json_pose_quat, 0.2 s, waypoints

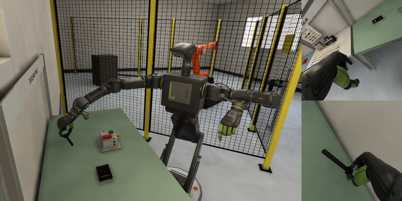R 657 -492 95, -9 -25 -96, 95 -30 -1, 9, tips 15 30 124, 16 64 125, 7 45 63, -10 43 56, -22 41 51. L 357 349 232, -1 0 -100, -96 27 1, 36, tips 15 -12 124, 15 -82 126, 7 -43 74, -10 -40 66, -22 -39 60. Base. Camera 1240 410 680, -82 -46 -33, -50 86 5
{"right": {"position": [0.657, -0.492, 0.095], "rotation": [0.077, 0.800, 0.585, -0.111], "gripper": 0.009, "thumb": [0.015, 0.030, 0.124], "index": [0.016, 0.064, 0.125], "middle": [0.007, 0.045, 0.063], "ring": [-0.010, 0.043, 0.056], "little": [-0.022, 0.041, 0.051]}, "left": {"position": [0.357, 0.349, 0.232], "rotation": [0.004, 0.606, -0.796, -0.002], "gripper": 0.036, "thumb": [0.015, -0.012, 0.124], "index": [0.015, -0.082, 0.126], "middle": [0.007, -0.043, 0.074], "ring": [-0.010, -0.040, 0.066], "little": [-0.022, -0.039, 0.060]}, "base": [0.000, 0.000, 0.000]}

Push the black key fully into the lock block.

{"right": {"position": [0.656, -0.493, 0.096], "rotation": [0.079, 0.800, 0.584, -0.111], "gripper": 0.000, "thumb": [0.019, 0.068, 0.106], "index": [0.022, 0.027, 0.106], "middle": [0.007, 0.044, 0.064]}, "left": {"position": [0.356, 0.349, 0.233], "rotation": [0.005, 0.609, -0.793, 0.000], "index": [0.015, -0.083, 0.125], "middle": [0.007, -0.043, 0.073], "ring": [-0.010, -0.041, 0.066], "little": [-0.021, -0.039, 0.059]}, "base": [0.008, 0.036, 0.118]}
